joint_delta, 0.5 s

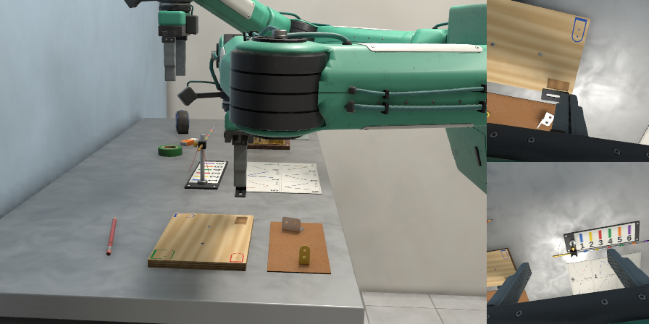R joints 91 32 -65 79 86 -115 46, 668 -219 240, 0 0 -100, 0 -100 0, 110. L joints 90 21 -88 104 90 -92 85, 519 11 80, 0 1 -100, 2 -100 -1, 1. Torso joints 567. Camera 449 1042 349, 6 -97 -23, -100 -7 1

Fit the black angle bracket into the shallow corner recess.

R502499501498501498500500 L477475466445533490460499 T497
